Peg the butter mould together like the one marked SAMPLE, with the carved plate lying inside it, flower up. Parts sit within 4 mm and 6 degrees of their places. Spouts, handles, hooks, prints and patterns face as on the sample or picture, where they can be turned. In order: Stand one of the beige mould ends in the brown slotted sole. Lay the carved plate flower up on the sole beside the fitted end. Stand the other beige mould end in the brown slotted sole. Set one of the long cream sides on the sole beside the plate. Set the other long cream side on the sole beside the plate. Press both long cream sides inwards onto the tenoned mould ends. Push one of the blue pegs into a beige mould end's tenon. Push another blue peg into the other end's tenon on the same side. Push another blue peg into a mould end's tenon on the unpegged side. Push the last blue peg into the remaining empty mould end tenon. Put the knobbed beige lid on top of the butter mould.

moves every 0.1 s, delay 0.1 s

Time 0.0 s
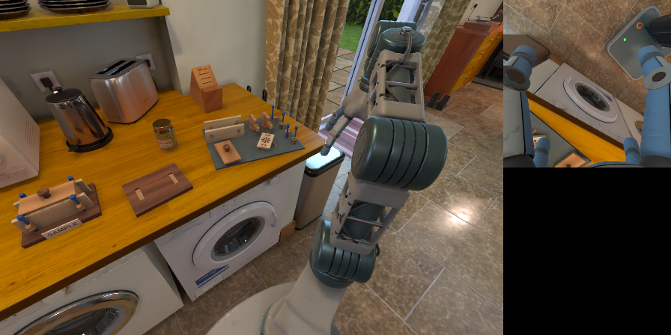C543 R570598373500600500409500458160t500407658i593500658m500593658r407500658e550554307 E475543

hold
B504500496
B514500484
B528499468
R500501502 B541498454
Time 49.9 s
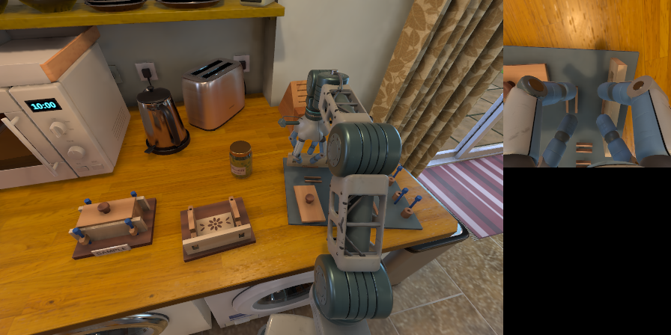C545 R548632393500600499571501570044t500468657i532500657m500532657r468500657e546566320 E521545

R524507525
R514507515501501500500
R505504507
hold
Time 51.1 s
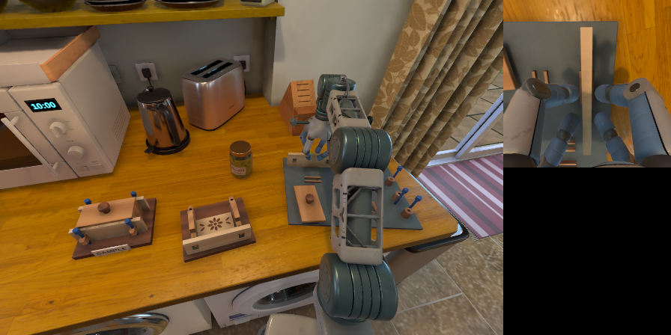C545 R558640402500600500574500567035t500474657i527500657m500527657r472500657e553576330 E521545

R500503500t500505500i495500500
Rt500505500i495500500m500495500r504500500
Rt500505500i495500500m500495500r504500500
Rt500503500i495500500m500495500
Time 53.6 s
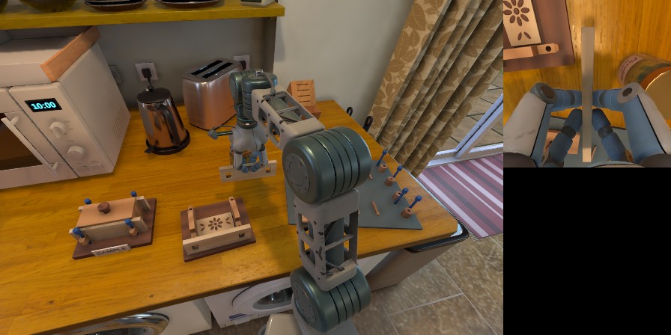C545 R493624368500600500556499583016t500483656i518500656m500518656r482500656e525559303 E521545

R452505474500495501500
R453509475500495501500
R460515478500496500500m499467478
R468521483500497500500
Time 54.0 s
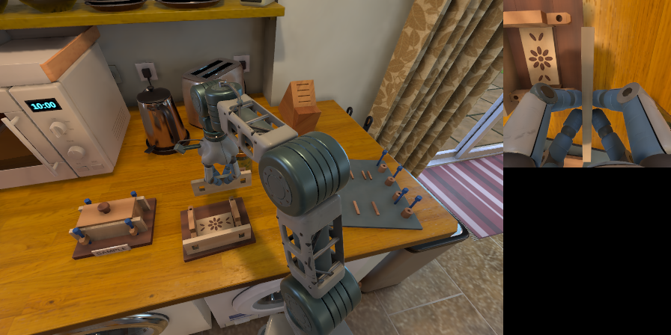C545 R473627358500600500550500586016t500483656i518500656m500518656r482500656e516558299 E521545

R479526489m499467478
R489528494m499467478r531500480
R496523498m499467478
R499515499m499466478
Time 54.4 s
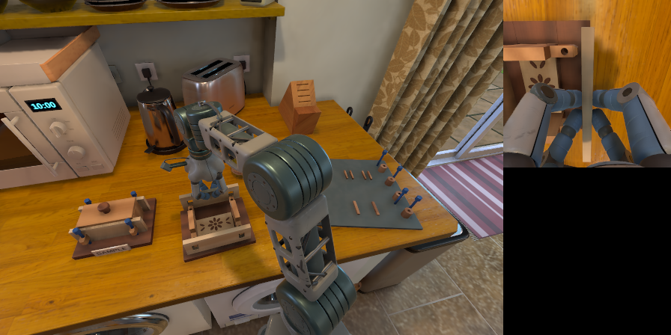C545 R465638353500600500549500587016t500483656i518500656m500518656r482500656e510559298 E521545

R501507500m499466478
Rm499466478
Rm498466477
Rm498466477
Rm498466477
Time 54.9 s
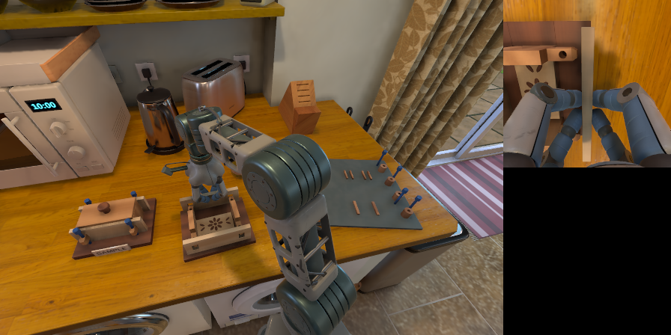C545 R465640353500600500549500587016t500483656i518500656m500517656r482500656e510560299 E521545

R501501500500499500500i466499477m498466477
Rm498466477r530499480
R501500499500499500500m498466477r530499480
R502500495m498466477r530499480
R503500492m498466477r530499480
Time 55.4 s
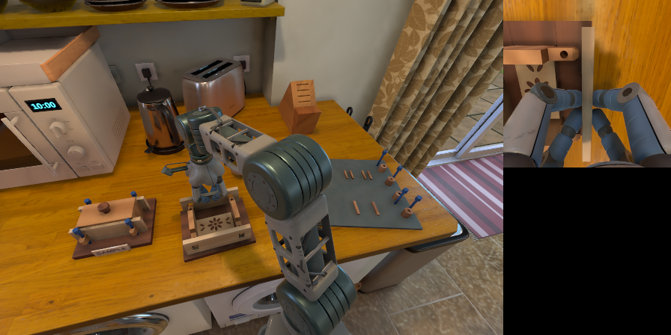C545 R465640353500600501548500588016t500483656i518500656m500517656r482500656e510559298 E521545

R503500491t499522487m498466477r530499480
R502500493i465499476m498466476r530499480
R502500495i465499476m498466476r530499480
R501500496i465499476m498466476r530499480
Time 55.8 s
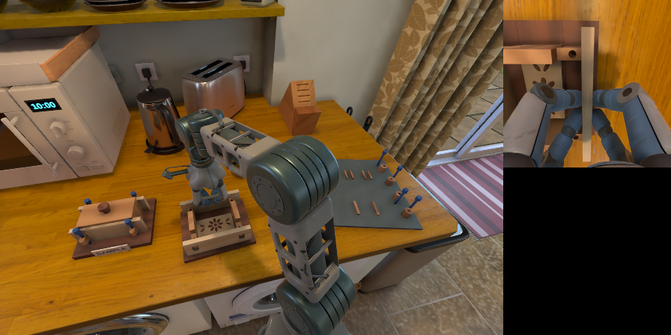C545 R466640350500600501547500588016t500482656i518500656m500517656r482500656e512558296 E521545

Ri465499476m498466476r530499480
Rm498466477
Rm498466477r530499481
Ri466499476m498466476r530499480
Rt500517490i473499483m498473483r523499486
Rt500506497i490500495m499490495r508500496
Rt500499500i501500500m500501500r499500500
Rt500497500i503500500m500503500r497500500
Rt500495500i505500500m500505500r495500500
